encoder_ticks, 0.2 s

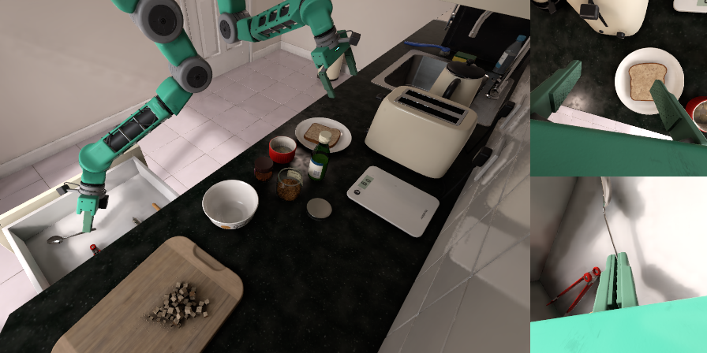R joints 105 -45 11 100 42 -45 -169, 2 -519 21, 17 -56 -81, -79 41 -45, 2. L joints -6 -53 53 118 122 116 135, 356 278 352, 41 28 -87, -5 -94 -33, 104. Torso joints 533. Base. Camera 706 -498 784, -44 52 -73, 75 67 2
3243,1537,2169,3187,2522,1538,120,2,1980,1446,2652,3393,3440,3367,3582,104,533,0,0,2048

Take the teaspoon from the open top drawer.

3259,1549,2164,3172,2552,1530,92,14,1979,1446,2652,3392,3440,3367,3582,104,533,0,0,2048
